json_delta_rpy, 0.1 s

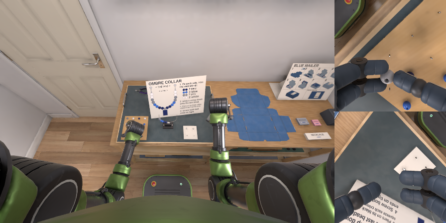R 480 -273 1028, -1 0 -100, -74 67 0, 20, tips 0 -19 129, 12 18 131, -12 18 131. L 438 222 862, 0 0 -100, 75 66 1, 5, tips 0 11 128, 12 -11 130, -12 -11 130. Base. Camera 99 1 1769, 50 1 -87, 1 -100 0

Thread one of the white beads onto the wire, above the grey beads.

{"left": {"position": {"x": 5.8, "y": -10.1, "z": 17.1}, "grip": 0.00}}
